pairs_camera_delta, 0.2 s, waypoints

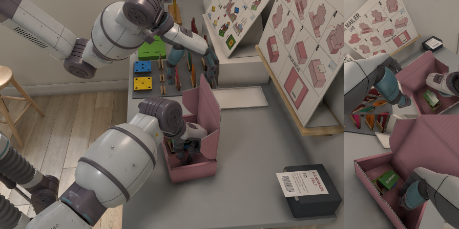R 49 137 962, -5 82 58, 85 -28 46, 0, tips 21 45 154, 24 70 155, 8 54 93. L 53 -107 898, 2 72 69, -99 11 -8, 87, tips 21 -4 153, 30 -111 155, 6 -112 155. Base. Camera 775, -2 -74 -67

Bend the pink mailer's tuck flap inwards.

R: position x=+1 y=+12 z=+10 rotation rx=-0.6 ry=-0.3 rz=+0.6 grip=+12 thumb thumb_x=+0 thumb_y=+0 thumb_z=+0 index index_x=-4 index_y=+31 index_z=+4 middle middle_x=+0 middle_y=+0 middle_z=-1 | L: position x=+4 y=+2 z=+3 rotation rx=+0.0 ry=-0.1 rz=+0.1 grip=-1 thumb thumb_x=+0 thumb_y=+0 thumb_z=+0 index index_x=+1 index_y=+0 index_z=+1 | base forward=+0 left=+0 turn_left=+0.0
